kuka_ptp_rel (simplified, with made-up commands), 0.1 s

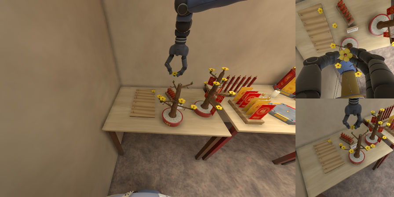R joints 133 26 -124 100 -72 35 -94, 770 -150 411, 0 -1 -100, -33 -94 1, 27, tips 0 -26 176, 15 24 178, -15 25 177. Torso joints 556. Base. Head 3 41. Camera 139 0 720, 75 4 -66, 5 -100 0

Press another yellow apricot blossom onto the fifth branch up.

PTP_REL {A1 -0.48, A2 0.32, A3 -0.05, A4 0.60, A5 0.57, A6 -1.19, A7 0.21}
GRIP(12.8)
